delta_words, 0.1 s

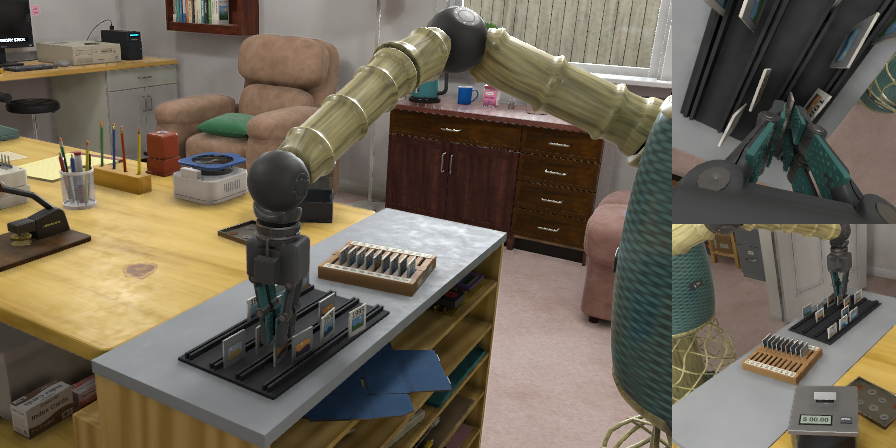R -73 486 925, 0 100 1, 94 0 -34, 10. Camera 550, 1 32 95, 100 -3 0

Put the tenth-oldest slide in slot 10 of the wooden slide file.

R right 1 down 7 away 1 tipaway 0
